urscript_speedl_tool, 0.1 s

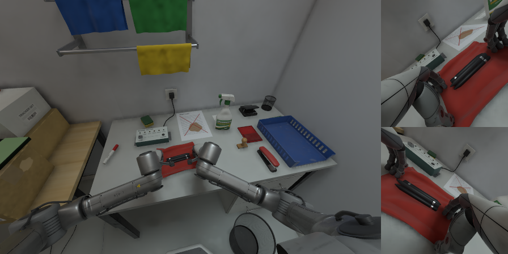R 39 666 441, 0 100 -1, -24 1 97, 62, tips 12 11 133, 25 91 135, 6 88 134, -12 85 132. L -161 666 405, 1 100 0, 17 0 -99, 60, tips 12 -10 134, 25 -88 135, 7 -86 135, -12 -86 132. Base. Head -11 43. Camera 1412, 0 68 73, 100 0 0

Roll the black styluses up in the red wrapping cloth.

speedl(in_tool([0.000, -0.015, 0.002, 0.00, 0.00, 0.00]), a=5) # right
rq_move(66) # right
set_thumb([0.000, 0.000, 0.000]) # right
set_index([0.000, 0.018, -0.002]) # right
set_middle([0.000, 0.030, -0.003]) # right
set_ring([0.000, 0.025, 0.000]) # right
speedl(in_tool([0.000, 0.013, 0.000, 0.00, 0.00, 0.00]), a=5) # left
rq_move(76) # left
set_thumb([-0.001, 0.018, 0.000]) # left
set_index([0.000, 0.000, 0.000]) # left
set_middle([0.000, -0.025, 0.001]) # left
set_ring([0.000, -0.020, 0.000]) # left
set_base([0.000, 0.000, 0.00])
set_head([0.00, 0.00])
